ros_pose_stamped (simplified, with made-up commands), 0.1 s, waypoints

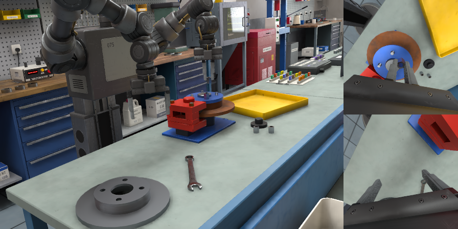R 419 -161 141, 0 -1 -100, 59 80 0, 110. L 414 199 196, 0 0 -100, 83 56 0, 18. Base. Camera 1211 -940 459, -64 71 -29, 76 65 -7
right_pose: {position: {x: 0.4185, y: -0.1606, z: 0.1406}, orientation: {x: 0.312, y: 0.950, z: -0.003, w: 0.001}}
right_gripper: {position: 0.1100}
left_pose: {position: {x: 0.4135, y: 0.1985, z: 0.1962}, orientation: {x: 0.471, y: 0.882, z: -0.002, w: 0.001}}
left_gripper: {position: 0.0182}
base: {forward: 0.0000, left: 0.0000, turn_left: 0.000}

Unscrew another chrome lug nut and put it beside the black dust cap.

right_pose: {position: {x: 0.4193, y: -0.1606, z: 0.1401}, orientation: {x: 0.310, y: 0.951, z: -0.002, w: 0.001}}
left_pose: {position: {x: 0.4565, y: 0.2185, z: 0.1950}, orientation: {x: 0.600, y: 0.800, z: -0.002, w: 0.000}}
left_gripper: {position: 0.0102}
base: {forward: -0.0001, left: 0.0000, turn_left: -0.001}
